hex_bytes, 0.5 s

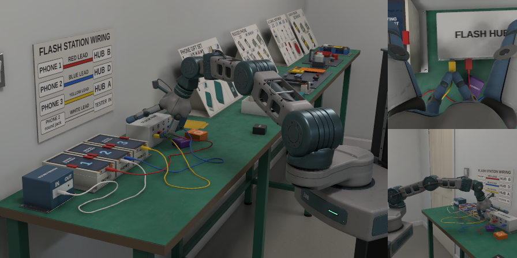R -90 586 1864, -40 90 18, 87 31 37, 117, tips 0 -126 136, 128 0 134, 0 9 154, -10 0 154. Base. Camera 645, 1 29 96, 100 -3 0

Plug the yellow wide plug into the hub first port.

84E7B08258008008005E0800800800800800800800800800800800800800800800
